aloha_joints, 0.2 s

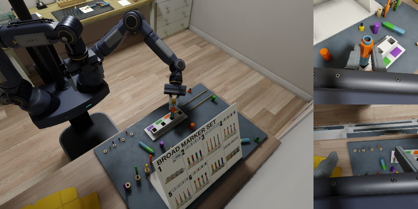R joints -53 32 -4 65 -11 99 49, 370 71 1187, 0 0 -100, 0 100 0, 110. L joints 43 35 11 81 46 55 68, 581 371 973, 60 -62 -51, -72 -70 0, 19. Torso joints 494. Base. Camera 963 -64 1726, -47 40 -78, 63 77 2
[0.743, 0.607, 0.194, 1.416, 0.808, 0.959, 1.183, 0.18, -0.931, 0.559, -0.076, 1.129, -0.187, 1.722, 0.858, 1.00, 0.494, 0.000, 0.000, 0.000]

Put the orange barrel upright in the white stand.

[0.745, 0.617, 0.195, 1.413, 0.809, 0.955, 1.175, 0.15, -0.932, 0.558, -0.076, 1.130, -0.187, 1.722, 0.858, 1.00, 0.494, 0.000, 0.000, 0.000]
